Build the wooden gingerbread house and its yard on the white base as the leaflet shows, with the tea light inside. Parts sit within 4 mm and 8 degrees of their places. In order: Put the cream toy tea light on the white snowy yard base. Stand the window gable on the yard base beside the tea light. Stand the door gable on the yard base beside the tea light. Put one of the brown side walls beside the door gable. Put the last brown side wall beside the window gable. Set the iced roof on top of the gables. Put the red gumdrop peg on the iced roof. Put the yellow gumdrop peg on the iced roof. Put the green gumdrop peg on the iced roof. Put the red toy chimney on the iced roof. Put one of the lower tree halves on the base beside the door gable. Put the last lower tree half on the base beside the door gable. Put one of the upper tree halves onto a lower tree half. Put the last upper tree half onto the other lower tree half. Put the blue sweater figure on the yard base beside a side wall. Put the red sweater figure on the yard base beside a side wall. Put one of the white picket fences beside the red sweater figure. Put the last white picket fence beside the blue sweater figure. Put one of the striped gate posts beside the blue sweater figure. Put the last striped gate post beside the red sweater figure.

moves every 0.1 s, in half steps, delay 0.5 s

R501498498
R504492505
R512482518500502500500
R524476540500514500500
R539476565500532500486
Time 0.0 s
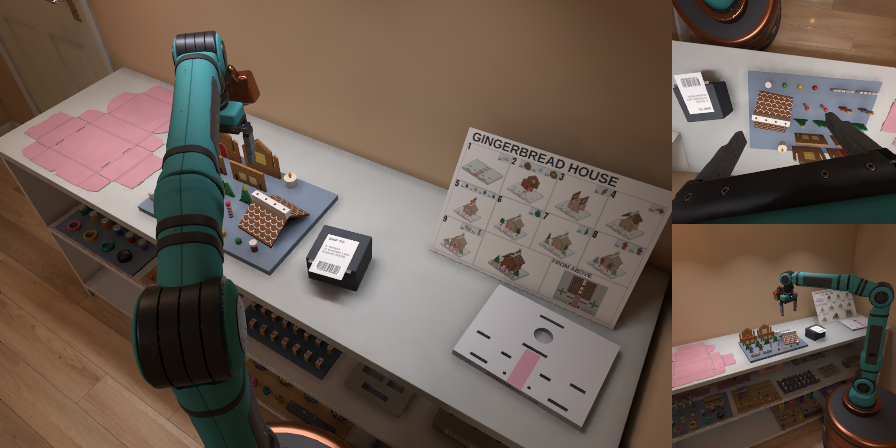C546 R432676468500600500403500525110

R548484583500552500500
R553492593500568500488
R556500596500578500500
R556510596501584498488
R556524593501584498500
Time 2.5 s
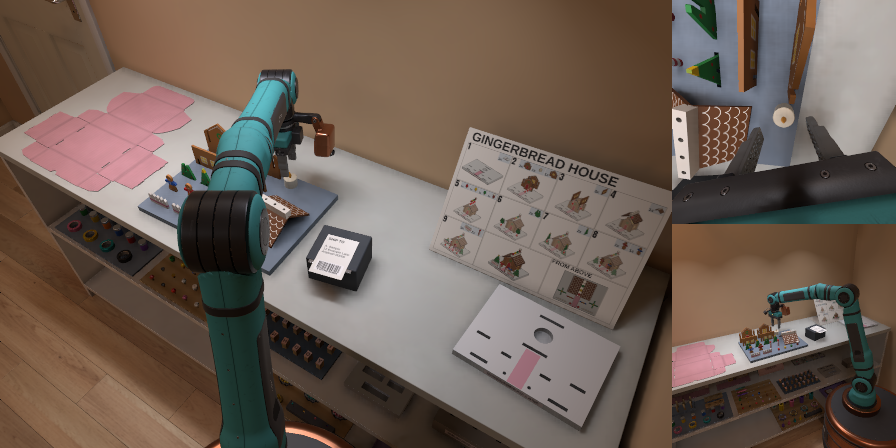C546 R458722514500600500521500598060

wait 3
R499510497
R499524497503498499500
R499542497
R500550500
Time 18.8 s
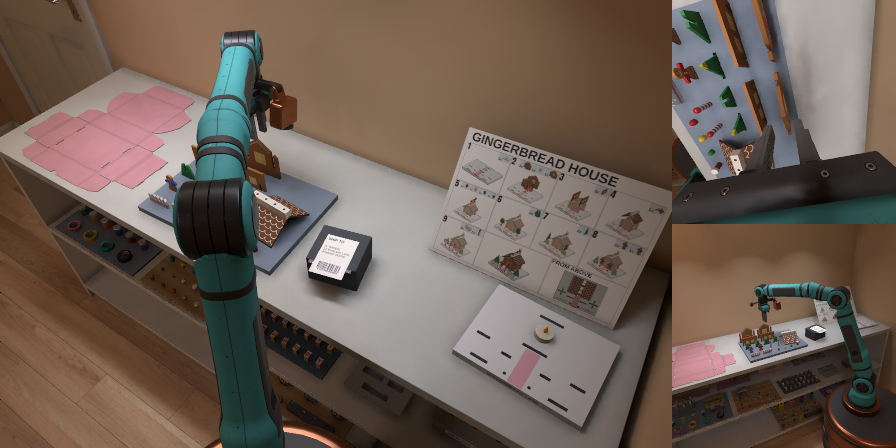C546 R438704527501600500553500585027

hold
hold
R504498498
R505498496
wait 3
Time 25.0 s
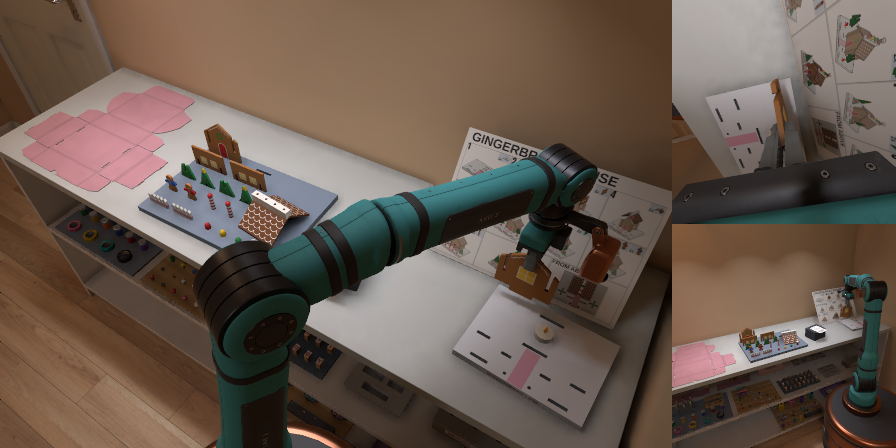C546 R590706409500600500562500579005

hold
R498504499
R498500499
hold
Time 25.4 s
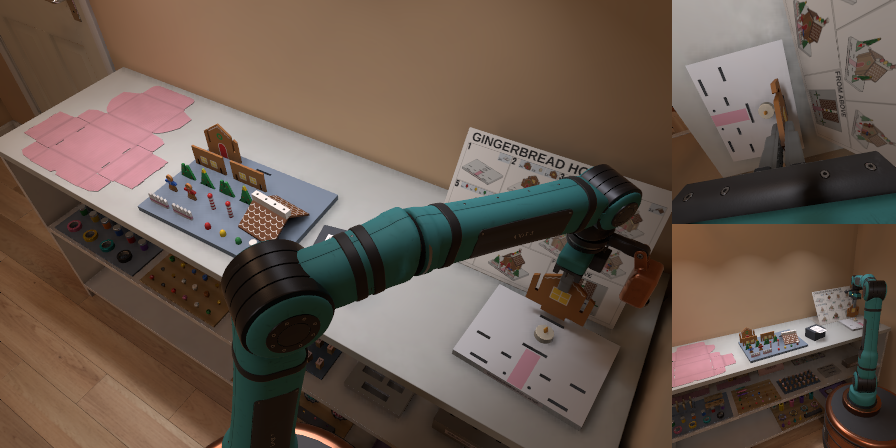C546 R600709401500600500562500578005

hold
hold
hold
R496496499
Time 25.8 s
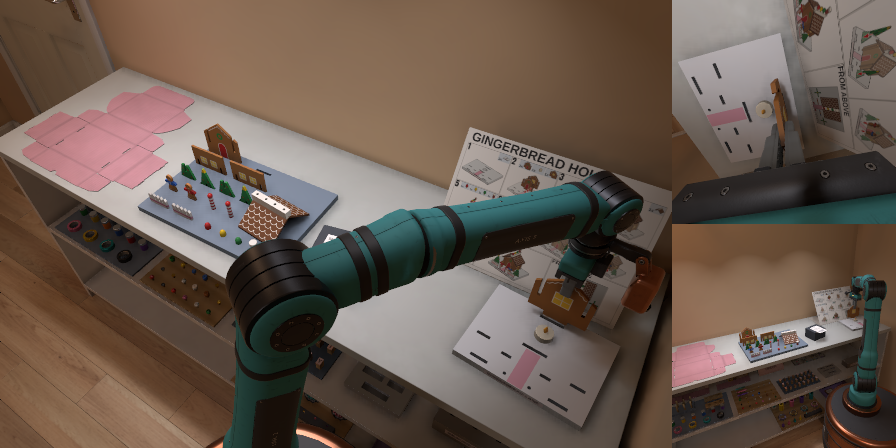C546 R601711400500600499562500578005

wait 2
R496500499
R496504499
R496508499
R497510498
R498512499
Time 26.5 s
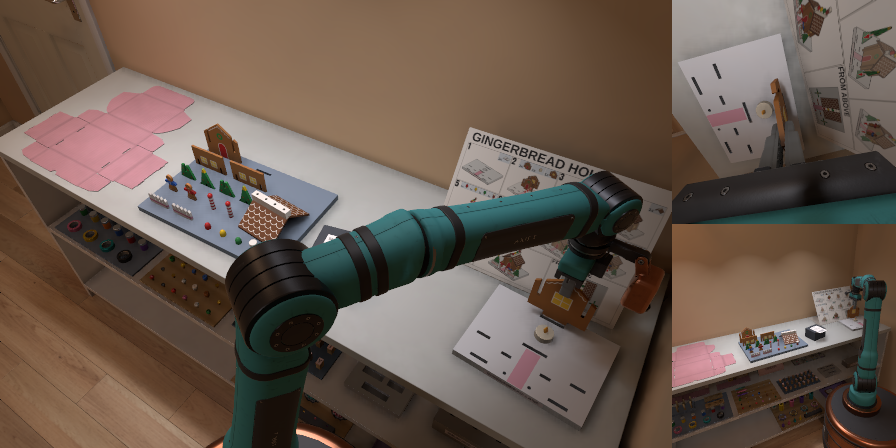C546 R601711401500600499562500578005

R498512499
R498512499
R497510498
R497510498
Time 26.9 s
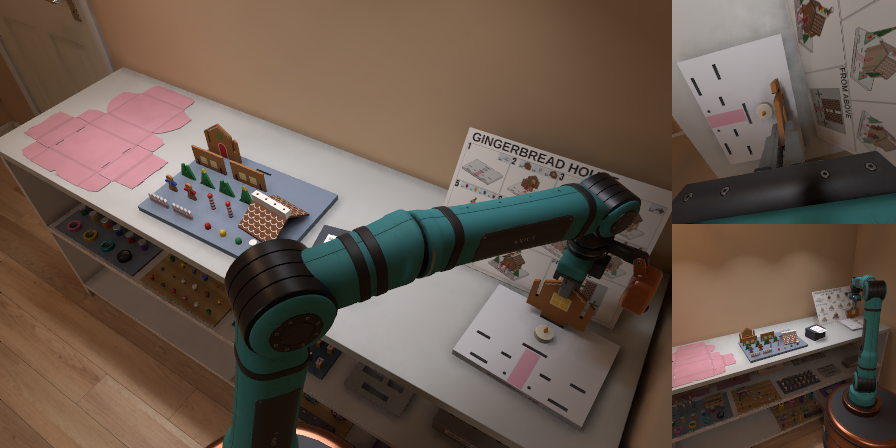C546 R600713401500600499562500578005

R498512499
R498512499
R498512499
hold
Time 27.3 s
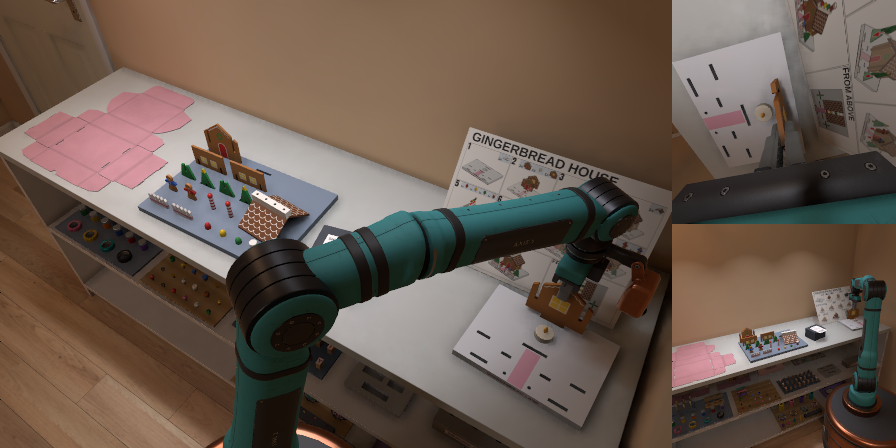C546 R600715401500600499562500578005

R498496499
hold
hold
hold
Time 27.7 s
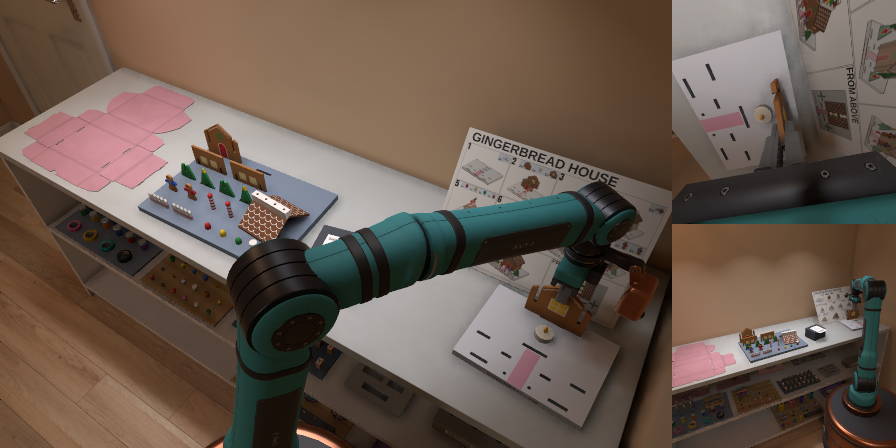C546 R600717401500600499562500578005

hold
hold
R497498498500500500517
hold
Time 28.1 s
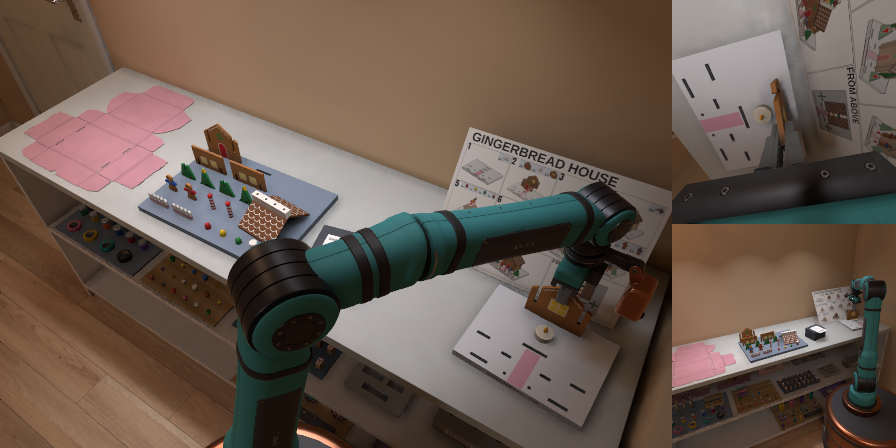C546 R600717401500600499562500578005

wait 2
R498492499
R498474499
R498452499
R496434499
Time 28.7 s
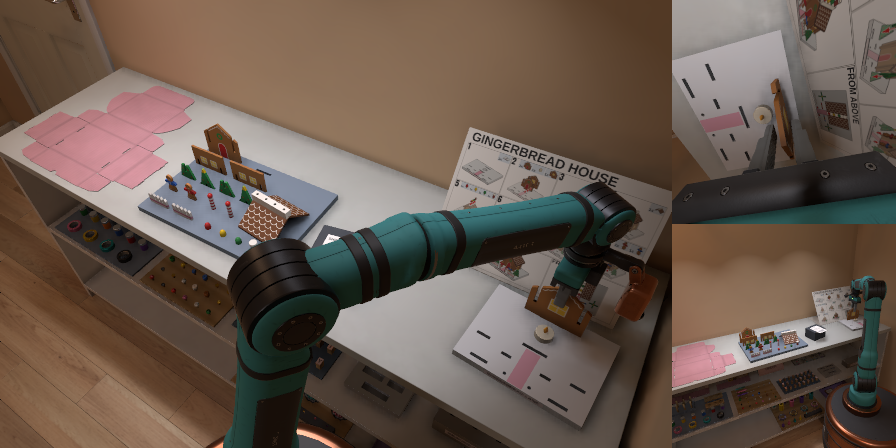C546 R600717401500600499562500578022

R489430505
R471440519
R447454536
R417468560503498499500
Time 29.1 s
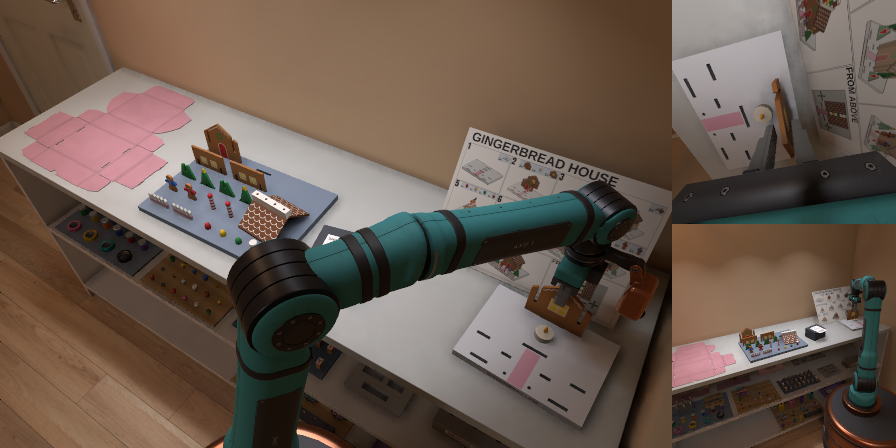C546 R600714401500600499562500578022

R391476579
R374482591
R364486599500498500503
R360490601
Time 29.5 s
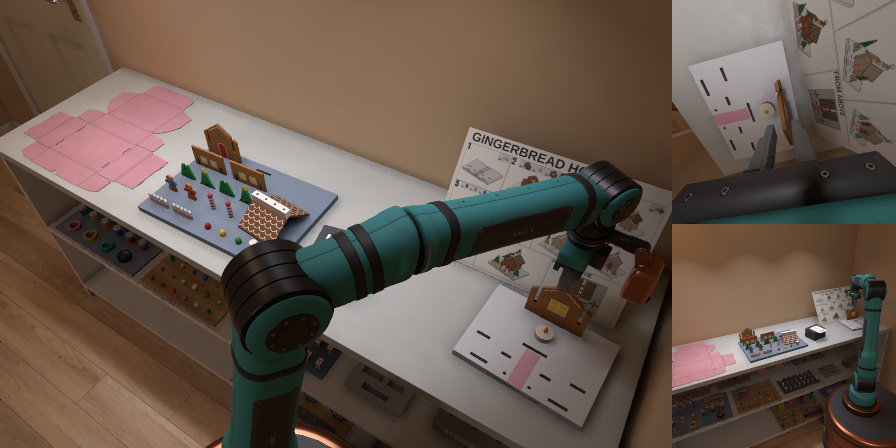C546 R597705403500600499562500578022

R359492603
R359494603502498501500
R359496603502496501500
R359498603
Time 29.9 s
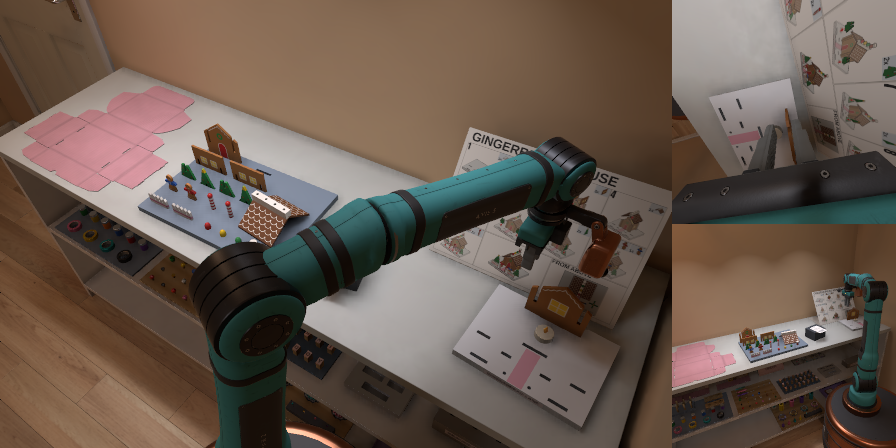C546 R579702417501600500562500579025

R359498603
R359496603501498503500
R359498603
R358498604501498503500
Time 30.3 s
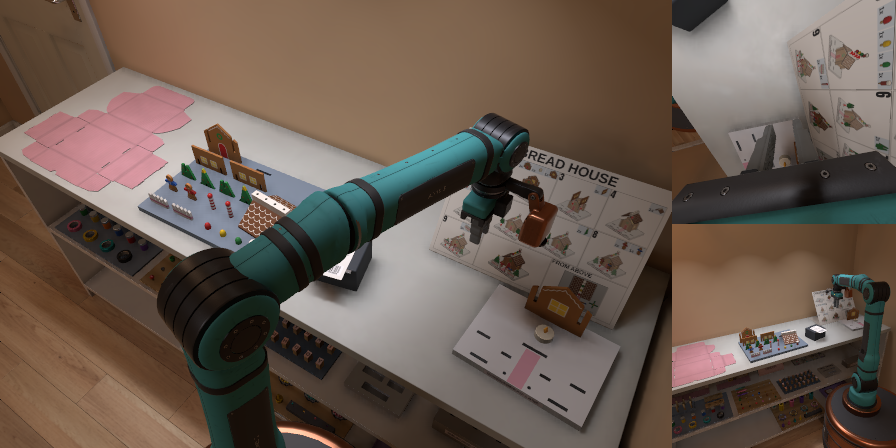C546 R557701433501600500561500579025

R358498604502496501503
R358498604
R359498603
R359498603502498501500
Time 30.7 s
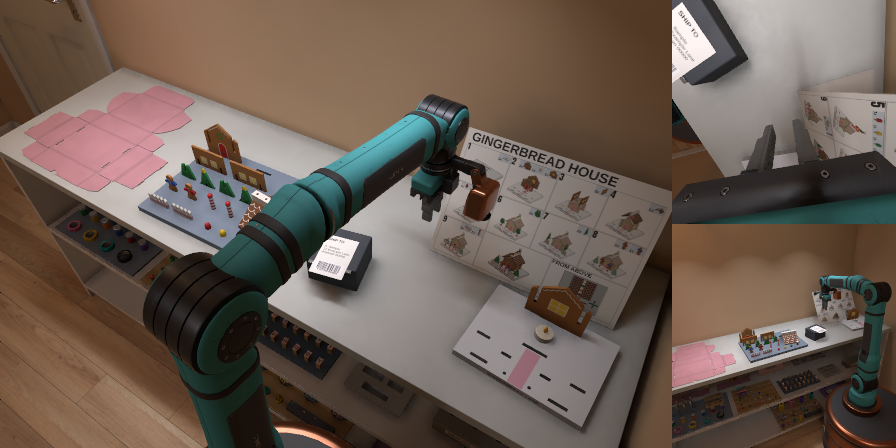C546 R535701450501600499560500580025

R359498603
R359500605501496503500
R359498605
R359500605
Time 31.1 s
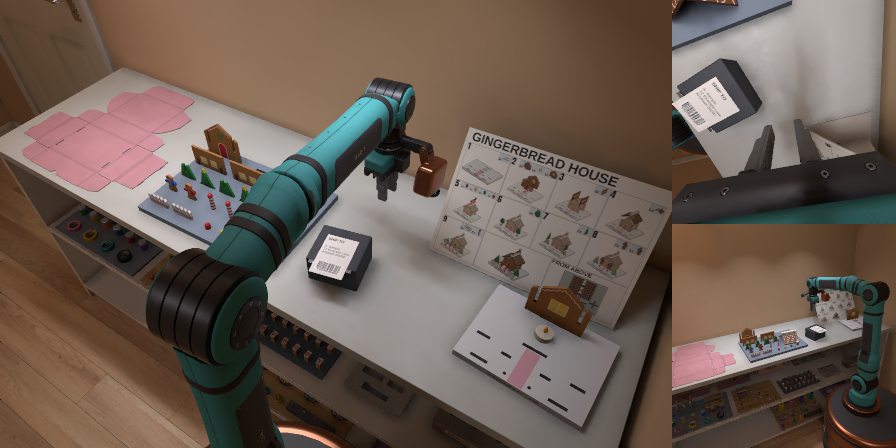C546 R515701465501600499559500581028

R360498604502498501500
R359498603502498501500
R359498603
R359500605502498501500
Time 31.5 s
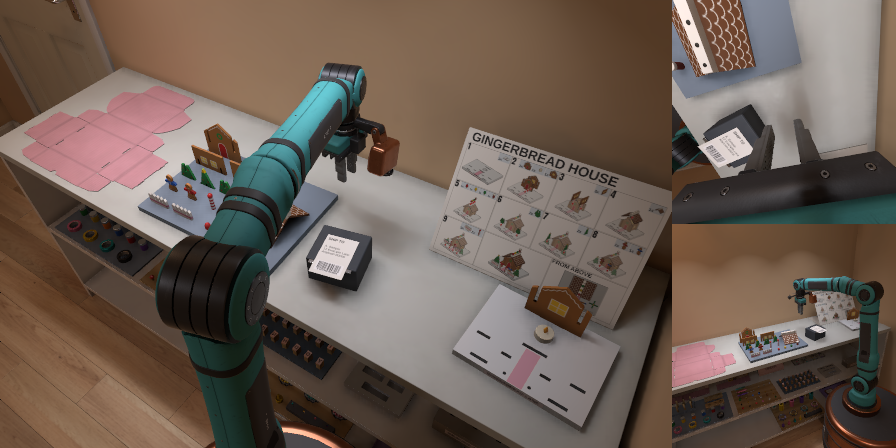C546 R493701482501600499558500582028

R359500605501496503500
R360500604
R360500604
R360500604502498501500
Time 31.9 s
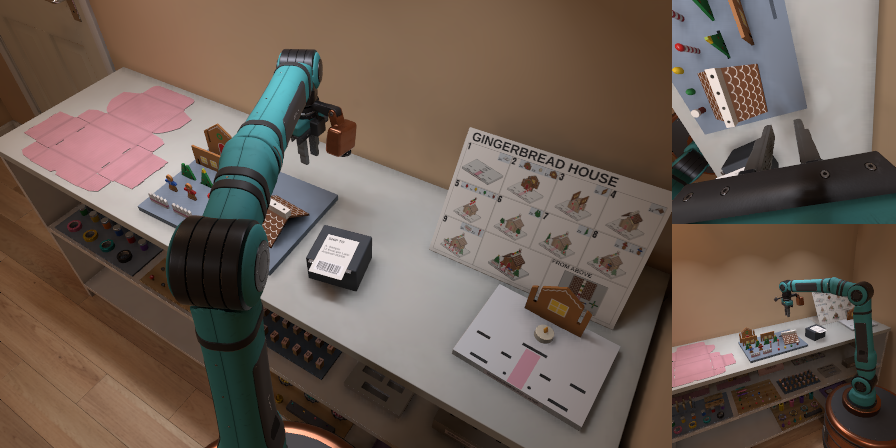C546 R468701500501600499557500582028

R360502604502498501500
R362504605
R365506600502498501500
R378508592
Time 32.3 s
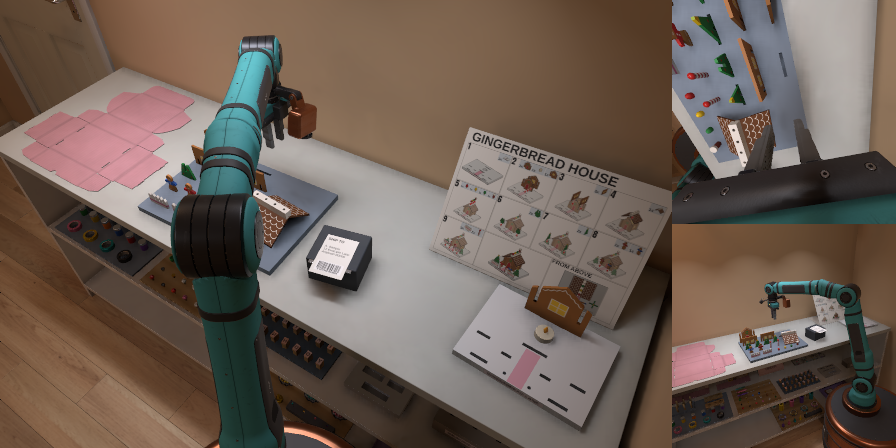C546 R446701517501600499555500583028

R394512578501498503500
R422516558501498503500
R447520539
R472514520
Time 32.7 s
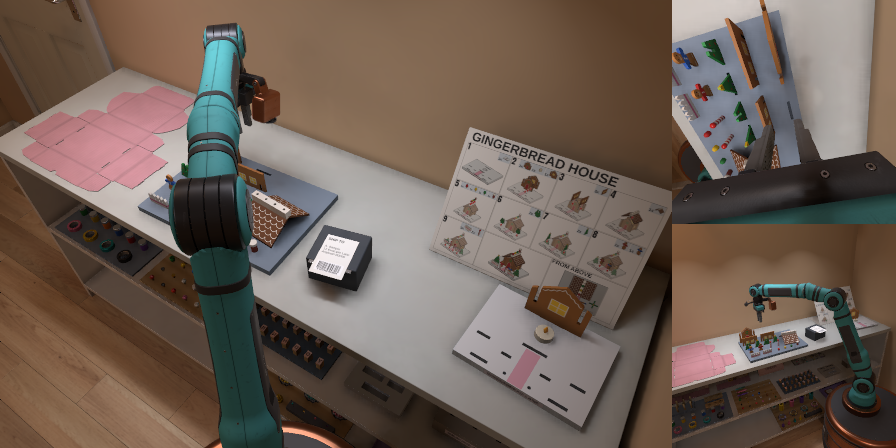C546 R424702534501600499554500584028

R487506508
hold
hold
hold
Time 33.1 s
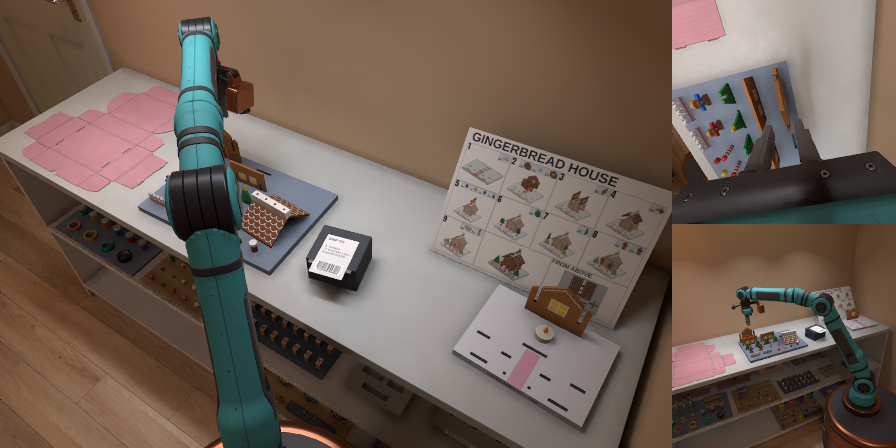C546 R410704545501600499554500584028

hold
hold
R502498497
R505496496
hold
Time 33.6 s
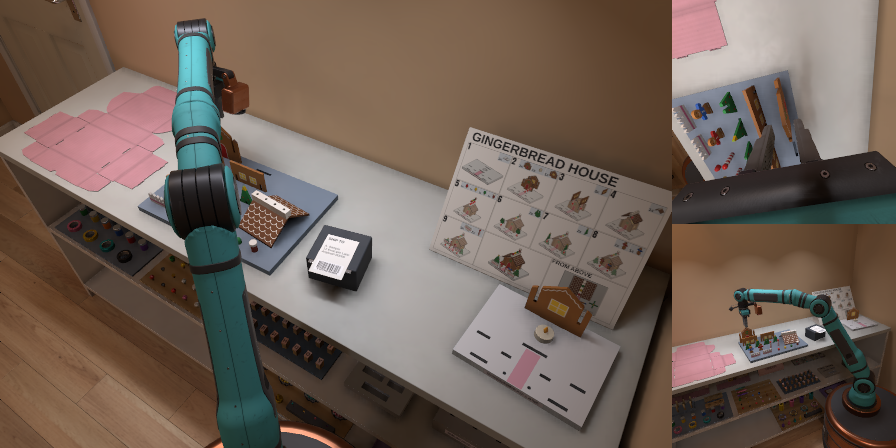C546 R407706547500600500554500584028

R505496496
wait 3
R501510498
R501526498
R499546497
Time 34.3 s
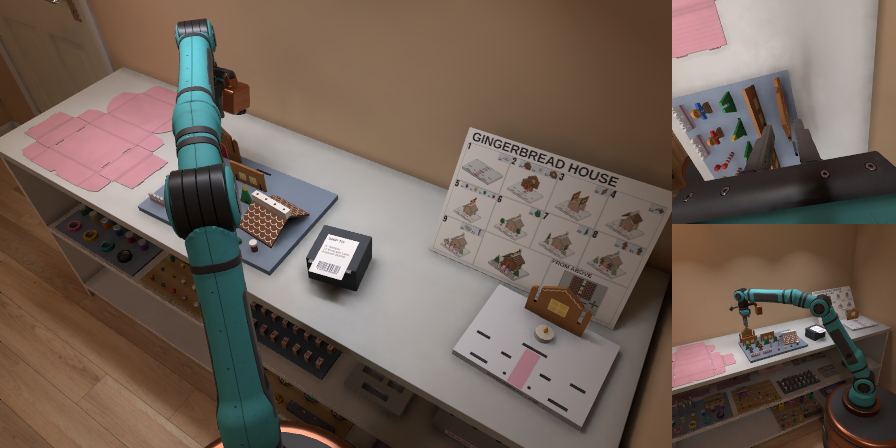C546 R408706547500600500554500584028

R501554496
R501550496
R502540497
hold
R501510498
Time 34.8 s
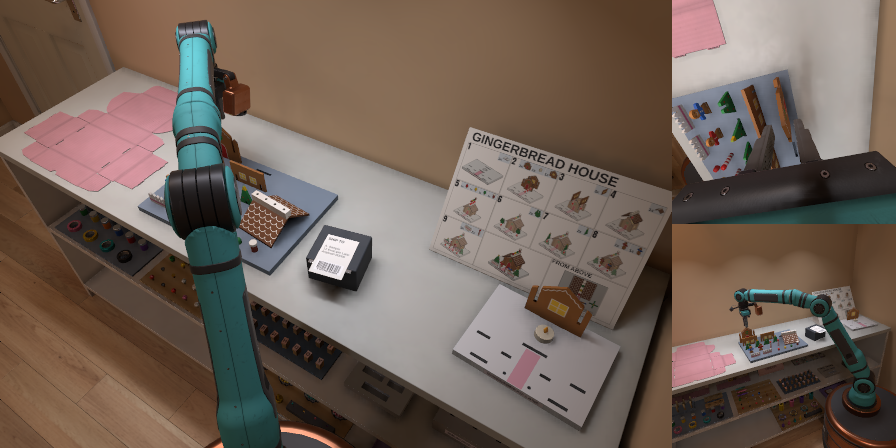C546 R408707547500600500554500584028

hold
R501498498500500500472
hold
hold
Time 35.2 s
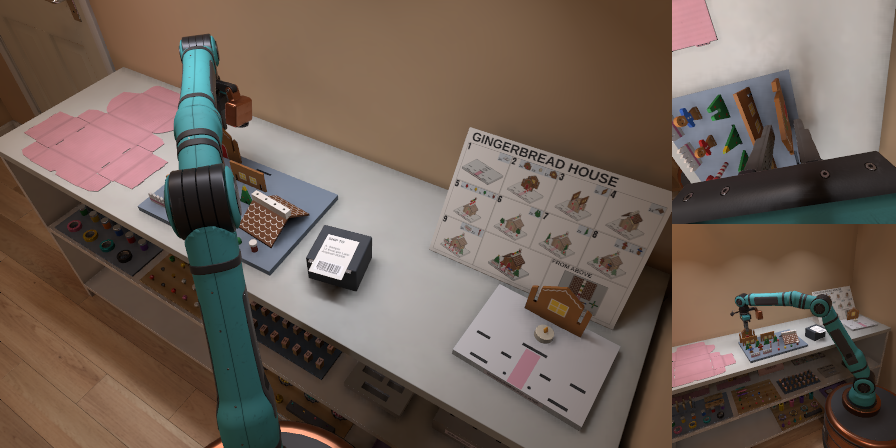C546 R408716546500600500554500584028

hold
hold
hold
R502480497
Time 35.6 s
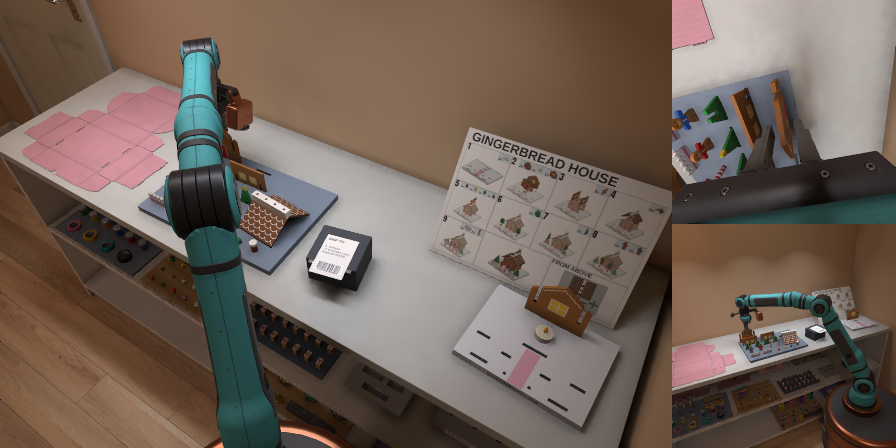C546 R408717546500600500554500584022

R502462497
R507432493
R516414484
R538402465
R560402444
R587412421
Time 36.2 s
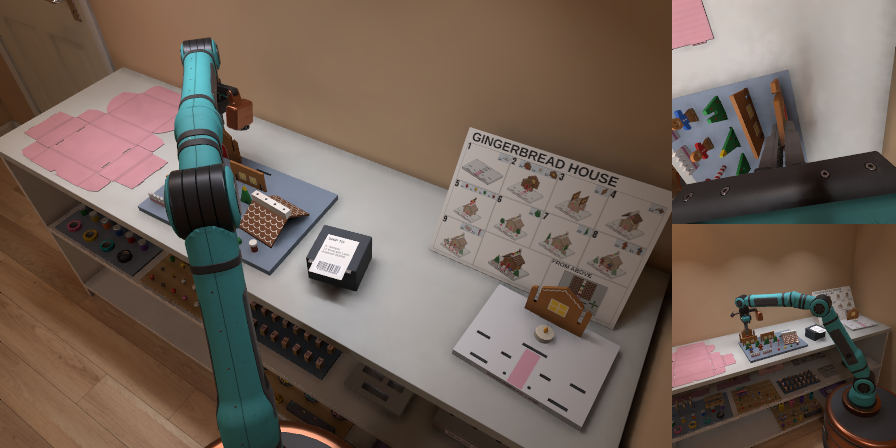C546 R408717546500600500554500584005

R602426405500502500500
R617446393
R623460390500504500500
R625472386
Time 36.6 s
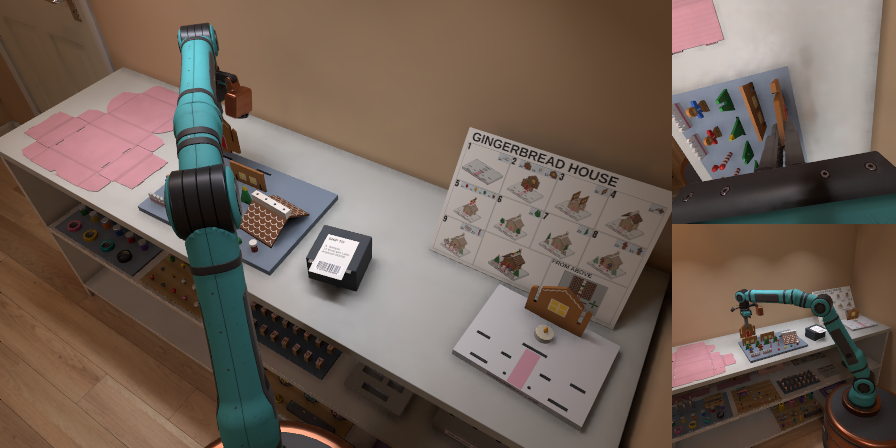C546 R411704544500600500554500584005

R625480386
R626486385501502498500
R628492386
R629494384499502497500
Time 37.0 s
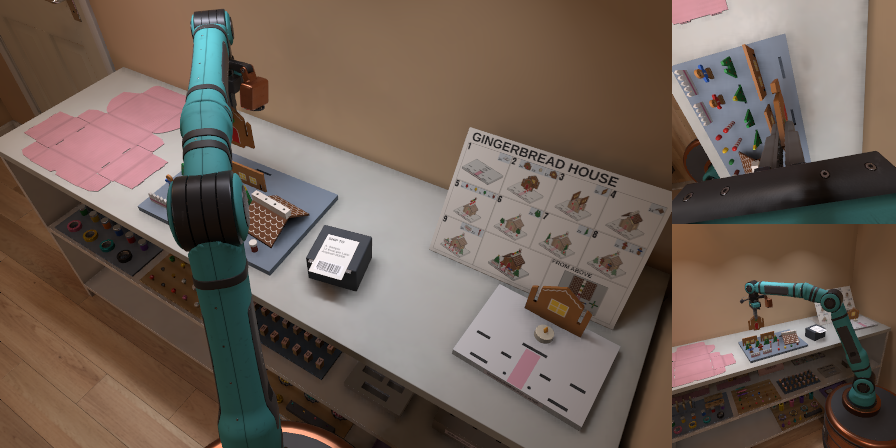C546 R427693529500600500554500584005

R628496386498502499500
R626496385498502499500
R626498385
R626498385499504497500
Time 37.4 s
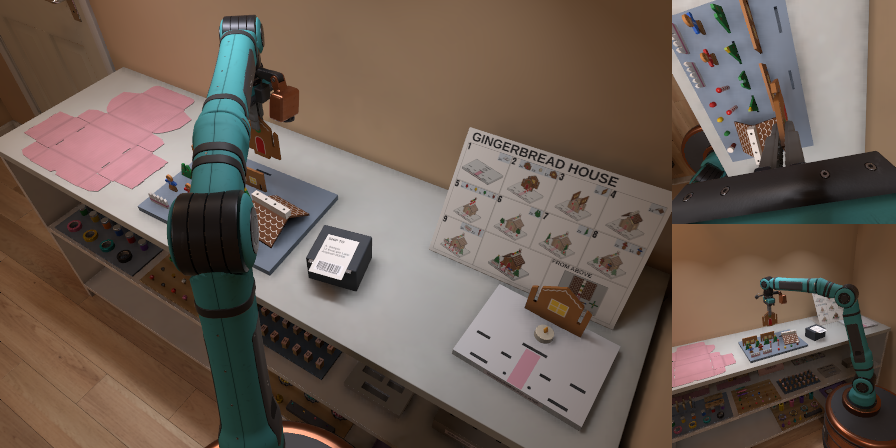C546 R447690511499600501555500583005

R626498385
R628498386
R628496386498502499500
R626496387
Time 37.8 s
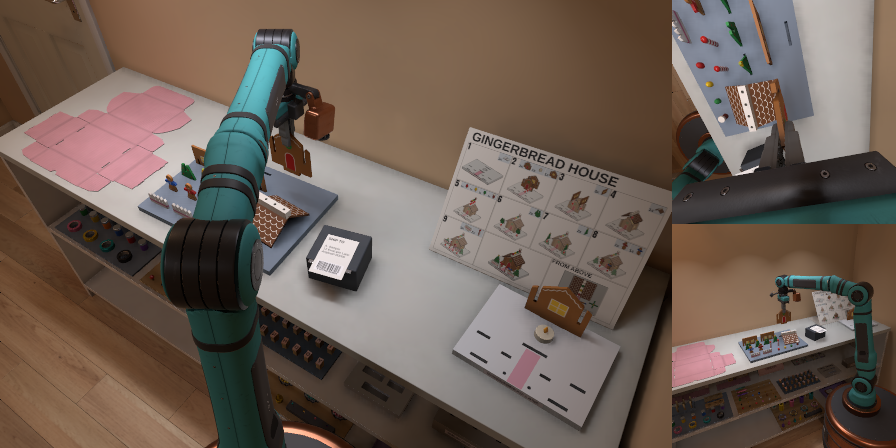C546 R465690495499600500556500583005

R625496386498502499500
R625498386499502497500
R626498385499504497500
R626498385
